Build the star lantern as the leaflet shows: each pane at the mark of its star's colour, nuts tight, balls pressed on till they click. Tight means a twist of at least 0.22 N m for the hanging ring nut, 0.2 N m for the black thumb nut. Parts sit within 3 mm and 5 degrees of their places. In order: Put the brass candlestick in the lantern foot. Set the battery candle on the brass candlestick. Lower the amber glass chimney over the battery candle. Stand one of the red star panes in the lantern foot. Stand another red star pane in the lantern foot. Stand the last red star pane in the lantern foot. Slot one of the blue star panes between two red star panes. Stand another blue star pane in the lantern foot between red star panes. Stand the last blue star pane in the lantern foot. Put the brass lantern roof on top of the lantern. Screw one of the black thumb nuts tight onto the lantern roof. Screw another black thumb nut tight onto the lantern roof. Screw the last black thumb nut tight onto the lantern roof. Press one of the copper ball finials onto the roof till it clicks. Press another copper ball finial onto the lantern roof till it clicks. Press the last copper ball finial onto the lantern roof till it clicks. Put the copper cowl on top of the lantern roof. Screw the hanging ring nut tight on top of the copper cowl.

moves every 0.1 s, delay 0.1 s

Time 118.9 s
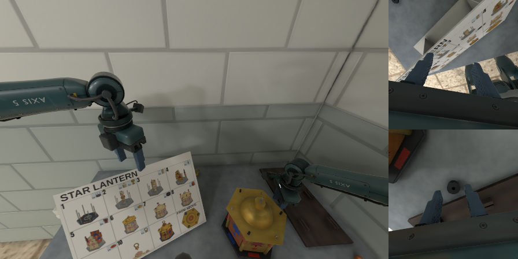C532 R590649332499600500519500598040e622560272 L453575319499600500588501453068e390522281

R500511500e497502504
Re499502501
hold
R500500500500500500477
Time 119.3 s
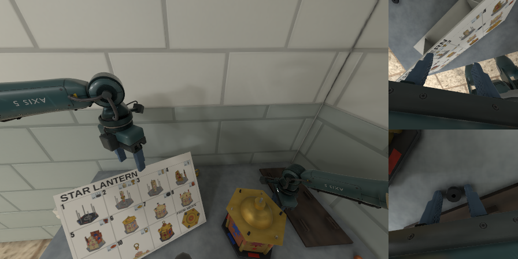C532 R590654332499600500519500598040e621562274 L453576319499600500588501453068e390522281

hold
hold
hold
hold
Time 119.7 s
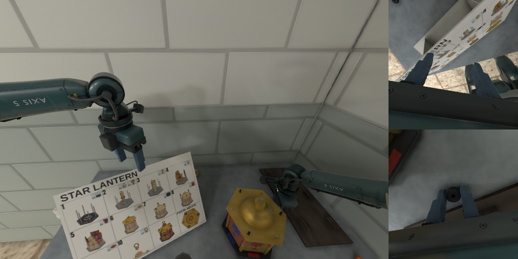C532 R590654332499600500519500598025e621562274 L453576319499600500588501453068e390522281

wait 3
R501489500
R501476500
R500464500
R500456501
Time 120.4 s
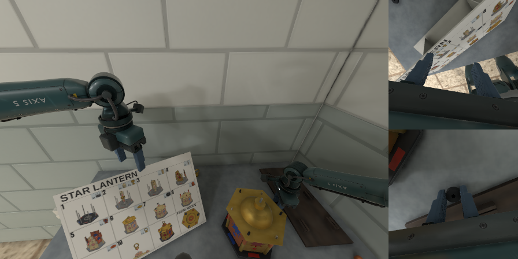C532 R590650332499600500519500598025e622560272 L453576319499600500588501453068e389522280

R499452501500499500500
R496452500500497500500
R488453501500490500500
R478456502499483500500
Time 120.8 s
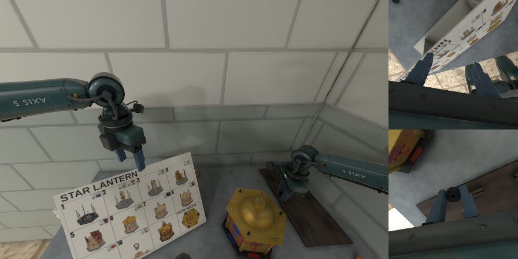C532 R590630332499600501517499599025e626553268 L453576319499600500588501453068e389522281

R467463504499475500500
R458470505500469500500
R452477505500464500500e484495528
R449480505500461500500e480495531
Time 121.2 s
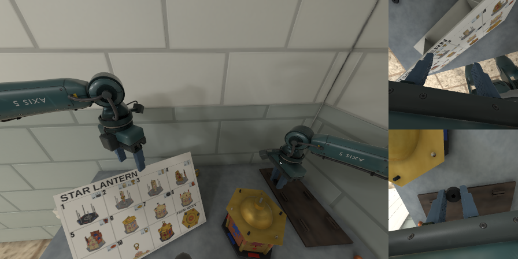C532 R576613333499600500481500598025e623551274 L453576319499600500588501453068e390522281

R448482505500461500500e477494532
R448483505500461500500e474494532
R448482505500461500500e470497532
R448482506501461500500e467495531
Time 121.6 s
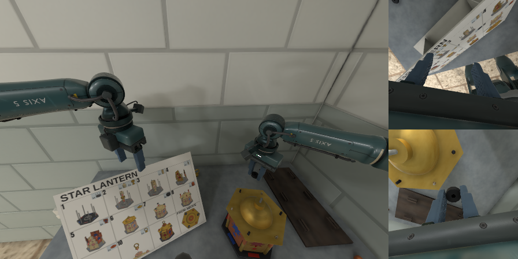C532 R554605335500600500430500571025e613548288 L453576319499600500588501453068e389522281

R449483505501461500500
R448482506500460500500
R449482506500461500500
R449482505500461500500
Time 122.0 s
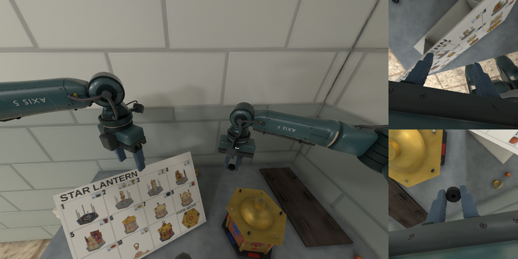C532 R531597337500600500402500519025e597546301 L453575319499600500588501453068e390522281

R451483505500463500500
R454485505500466501500
R464488504501473501500
R476491502501481500500
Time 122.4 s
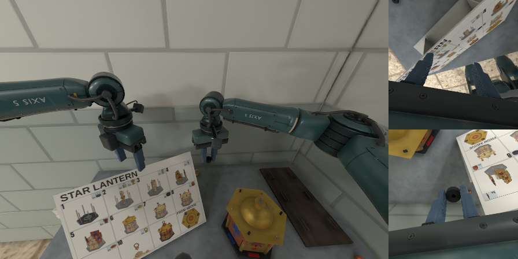C532 R510589340499600500406499465025e579542309 L453575319499600500588501453068e390522281

R488495501500490500500
hold
hold
hold
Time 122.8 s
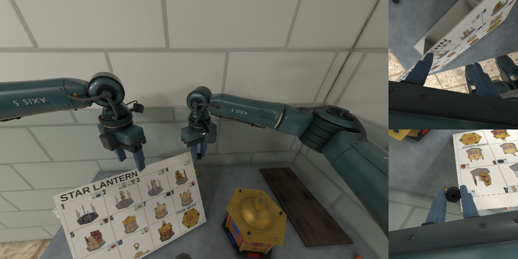C532 R503587340499600500414499448025e572541311 L453575319499600500588501453068e390522281

B500500497
B498499488
B496499474
B495498460
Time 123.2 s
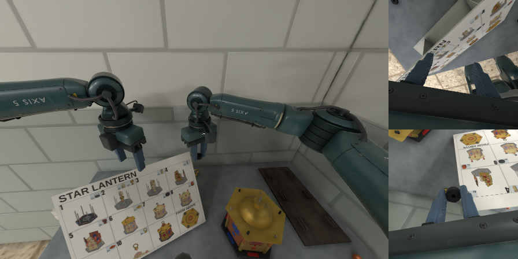C532 R503587340499600500414499448025e573541311 L453576319499600500588501453068e390522280

B494498449
B492498440
B491498433
B490497428
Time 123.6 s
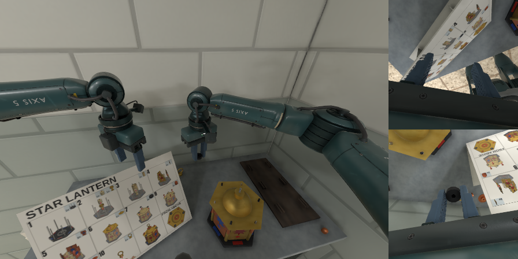C532 R503587340499600500414499449025e573541311 L453576319499600500588501453068e390522280

B490497426
B490497426
B491497430
B492497437
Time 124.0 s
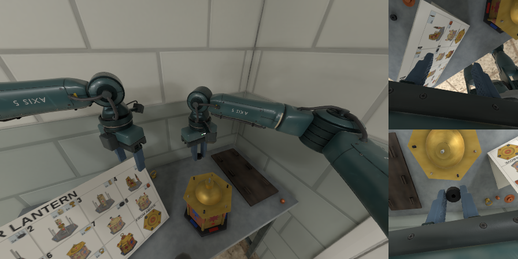C532 R503587340499600500414499449025e573541311 L453575319499600500588501453068e389522280

B493498445
B494499455
B496499466
B498499480
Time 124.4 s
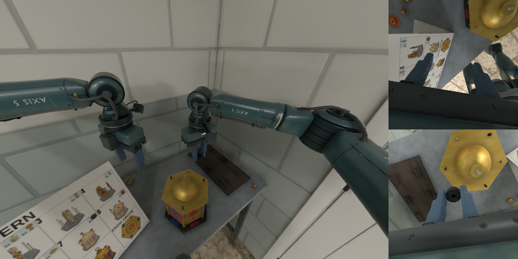C532 R503587340499600500414499449025e572541311 L452575319499600500588501453068e389522281

hold
hold
hold
R500500500
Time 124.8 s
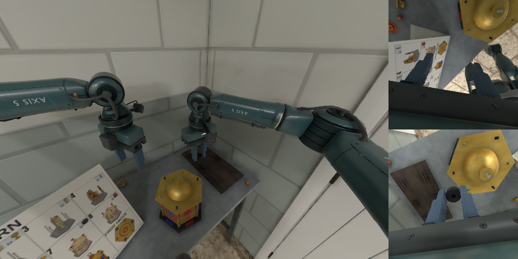C532 R503587340499600500414499449025e573541311 L453575319499600500588501453068e390522280

hold
hold
hold
R500508500500495500500
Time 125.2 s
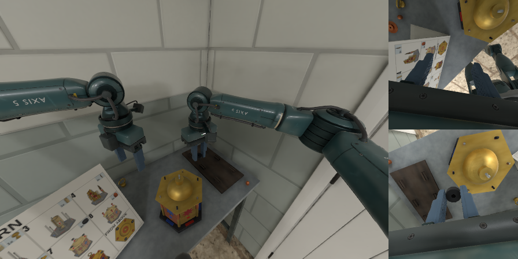C532 R503587340499600500414499449025e573541311 L453575319499600500588501453068e389522280

R500517500500490500500
R500528501500484500500
R499534501500481500500
R499537501500481499500
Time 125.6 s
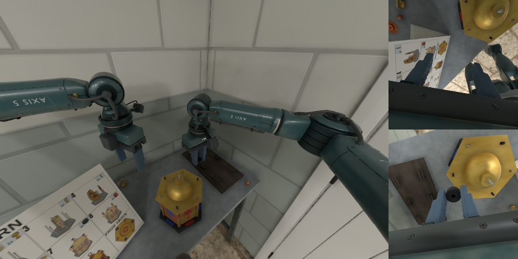C532 R503594340499600500422500437025e573544311 L453575319499600500588501453068e390522281

R499535501500484499500
R500526500500490500500
R500518499
R500509500
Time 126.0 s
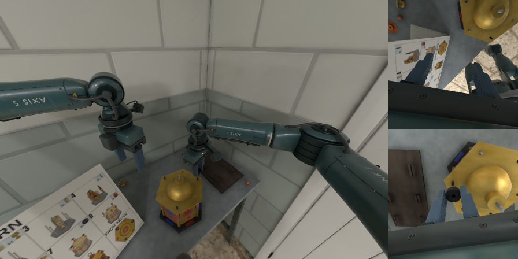C532 R503608341500600500439500421025e572551311 L453575319499600500588501453068e390522280

hold
hold
hold
R501506501
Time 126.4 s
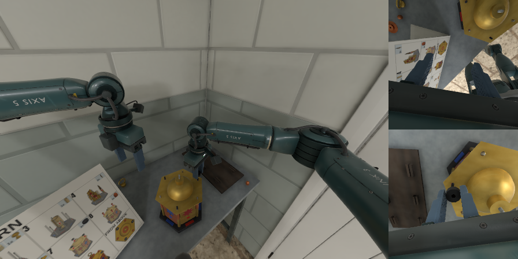C532 R503611341500600500439500421025e572553311 L453575319499600500588501453068e390522280

R501512501
R500510501
hold
hold
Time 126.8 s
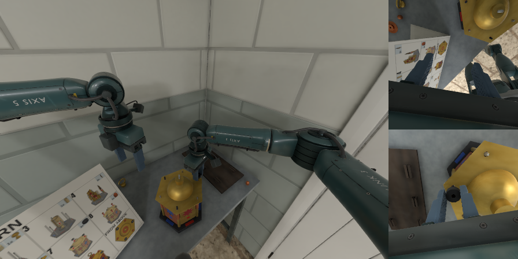C532 R503614341500600500439500421025e572554310 L453575319499600500588501453068e390522280

hold
R500501500
R501503500499500501500
R501505500
R500505500
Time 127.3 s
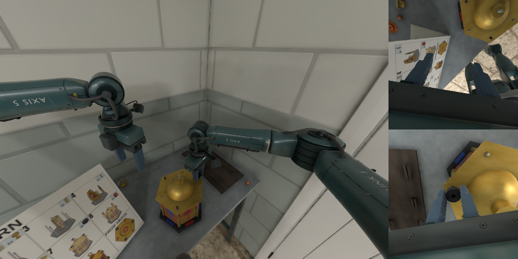C532 R503615341499600499439499421025e572555310 L453575319499600500588501453068e390522281

R499505500
R500505500
R500505500
R500505500
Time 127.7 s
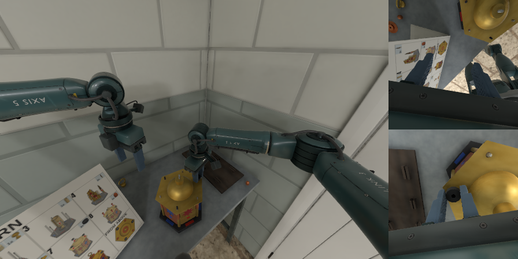C532 R503617341499600499439499421025e572556310 L453575319499600500588501453068e390522281

R500504500
hold
hold
R500501500500524500500
